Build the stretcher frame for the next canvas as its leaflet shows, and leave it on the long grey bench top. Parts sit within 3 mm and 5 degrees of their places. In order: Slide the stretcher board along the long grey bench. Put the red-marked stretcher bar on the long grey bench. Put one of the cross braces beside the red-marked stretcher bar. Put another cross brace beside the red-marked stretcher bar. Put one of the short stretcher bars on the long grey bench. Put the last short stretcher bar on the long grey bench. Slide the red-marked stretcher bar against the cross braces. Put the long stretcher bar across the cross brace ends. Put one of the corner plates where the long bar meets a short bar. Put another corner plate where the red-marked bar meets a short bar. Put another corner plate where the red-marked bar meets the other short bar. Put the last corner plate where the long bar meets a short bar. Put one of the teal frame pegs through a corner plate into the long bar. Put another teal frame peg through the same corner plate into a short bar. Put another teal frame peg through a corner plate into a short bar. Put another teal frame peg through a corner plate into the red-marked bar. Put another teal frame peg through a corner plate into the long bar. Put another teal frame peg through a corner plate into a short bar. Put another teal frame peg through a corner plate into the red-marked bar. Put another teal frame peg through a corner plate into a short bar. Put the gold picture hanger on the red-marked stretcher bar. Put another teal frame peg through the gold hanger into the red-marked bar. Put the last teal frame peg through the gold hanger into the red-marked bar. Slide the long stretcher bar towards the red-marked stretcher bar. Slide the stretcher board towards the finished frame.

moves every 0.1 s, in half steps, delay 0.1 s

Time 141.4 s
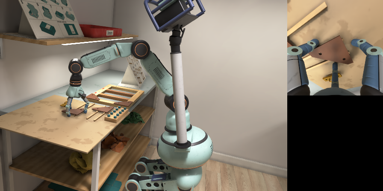C517 R418625542500600500403500476090t500448647i546527647m454526647e498535562

Rt500512500i490494500m511494500
Rt500504500i497498500m504498500
Rt500502499i495497499m505497499
Rt500504498i493496498m507495498
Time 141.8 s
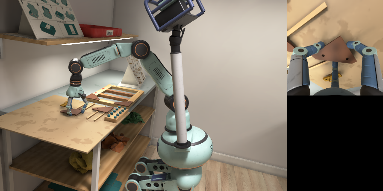C517 R418625542500600500403500476067t500460647i537521647m463521647e498535562

Rm507496498
R500496500i493497499
R500488500i494498499
R500478500
